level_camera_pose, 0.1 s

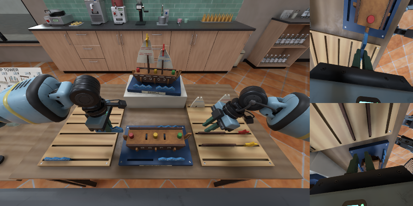R 241 438 254, -40 92 0, 0 0 -100, 20. L -198 407 231, -1 100 -1, 0 -1 -100, 7. Base. Head 0 47. Camera 546, 0 73 68, 100 0 0
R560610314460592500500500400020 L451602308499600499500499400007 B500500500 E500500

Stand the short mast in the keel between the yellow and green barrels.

R572616316445584500500501400020 L462600318499600500500500400000
